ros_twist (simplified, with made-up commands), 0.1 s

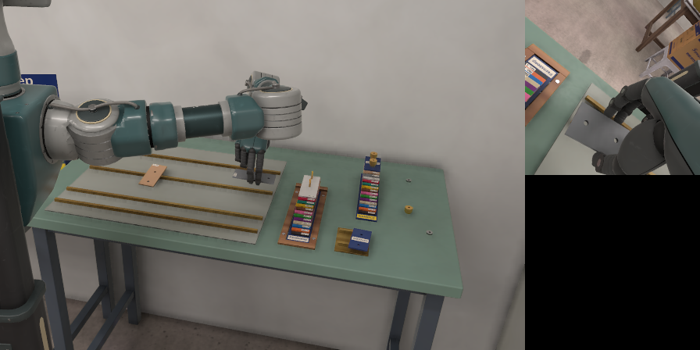R 352 -461 109, -3 3 -100, -99 14 3, 43, tips 15 17 125, 24 75 126, 6 75 125, -10 40 64, -22 39 58. Base. Camera -862 -474 768, 88 0 -48, 2 -100 4

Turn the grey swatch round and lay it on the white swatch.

twist: {linear: {x: 0.042, y: -0.079, z: 0.001}, angular: {x: 0.02, y: 0.02, z: 1.36}}
gripper: {position: 0.041}
thumb: {thumb_x: 0.000, thumb_y: 0.000, thumb_z: 0.000}
index: {index_x: 0.000, index_y: 0.000, index_z: 0.000}
middle: {middle_x: 0.000, middle_y: 0.000, middle_z: 0.000}
ring: {ring_x: 0.000, ring_y: 0.000, ring_z: 0.000}
little: {little_x: 0.000, little_y: 0.000, little_z: 0.000}
cmd_vel: {linear: {x: 0.000, y: 0.000}, angular: {z: 0.00}}
